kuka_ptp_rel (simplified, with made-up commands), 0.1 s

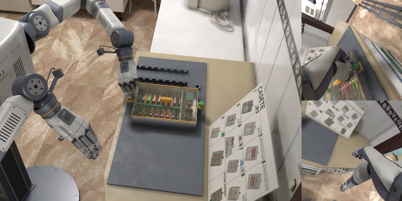R joints 95 48 -68 131 -108 101 -103, 450 -150 268, 0 0 -100, 100 0 0, 96, tips 15 -12 123, 21 106 124, 4 106 125, -13 107 122, -28 104 102. L joints 35 85 -47 125 96 -42 -52, 437 276 79, 32 2 -95, -22 97 -5, 8, tips 16 -31 124, 16 -63 125, 7 -45 63, -10 -42 56, -22 -42 51. Torso joints 686. Base. Camera 840 -688 1078, -22 67 -71, 94 33 2

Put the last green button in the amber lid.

L: PTP_REL {A1 -0.08, A2 -0.07, A3 -0.07, A4 -0.08, A5 -0.09, A6 0.08, A7 -0.06}
L: GRIP(0.0)
